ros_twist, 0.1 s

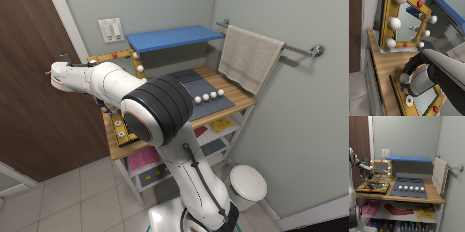R 652 246 84, -1 -1 -100, 76 -65 0, 39, tips 20 35 177, 34 94 178, 9 95 178, -14 59 84, -31 57 76. Base. Head -20 45. Camera 18 130 584, 67 -24 -71, -34 -94 0

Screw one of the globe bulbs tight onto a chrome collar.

twist: {linear: {x: 0.000, y: 0.000, z: 0.005}, angular: {x: 0.06, y: 0.00, z: 0.72}}
gripper: {position: 0.031}
thumb: {thumb_x: 0.000, thumb_y: 0.000, thumb_z: 0.000}
index: {index_x: 0.003, index_y: 0.010, index_z: 0.000}
middle: {middle_x: -0.003, middle_y: 0.015, middle_z: 0.001}
ring: {ring_x: 0.000, ring_y: 0.000, ring_z: 0.000}
little: {little_x: 0.000, little_y: 0.000, little_z: 0.000}
cmd_vel: {linear: {x: 0.000, y: 0.000}, angular: {z: 0.00}}
head: {pan: 0.00, tilt: 0.00}
